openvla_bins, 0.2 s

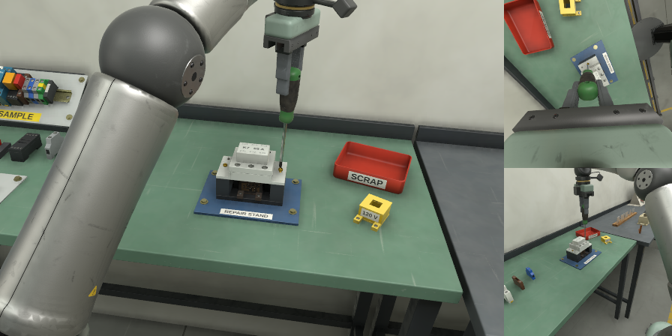R 63 -147 775, -4 84 54, -52 44 -73, 31. Camera 535, 4 -84 -54

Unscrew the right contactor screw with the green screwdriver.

128 127 128 124 203 176 51
